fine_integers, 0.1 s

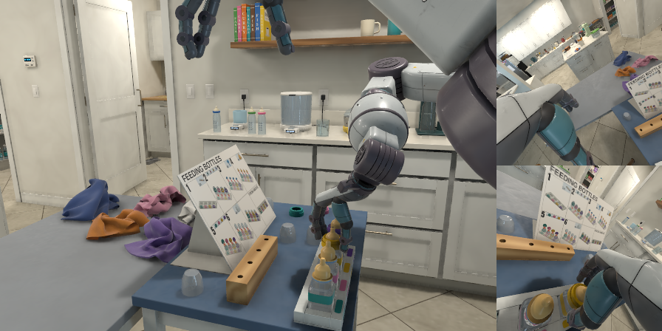R 593 -130 109, -1 -1 -100, 73 -68 0, 64, tips 21 15 153, 30 99 154, 6 100 155. L 716 214 567, 0 0 -100, -100 0 0, 119, tips 22 14 152, 30 -130 154, 6 -130 154. Base. Camera 529 785 535, 29 -93 -25, -96 -29 -2
59323,-12965,10882,28732,12497,-184,6403,2104,1483,15335,3014,9888,15430,567,9964,15452,71595,21416,56722,22212,-22193,12,11900,2156,1355,15194,2992,-12968,15357,582,-13019,15446,0,0,0

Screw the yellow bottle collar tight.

59151,-13023,10969,25187,18707,-54,6415,2113,1508,15334,3013,9974,15428,569,10056,15446,71549,21300,56751,22220,-22201,-6,11900,2156,1355,15194,2992,-12968,15357,582,-13018,15446,-16,3,-1
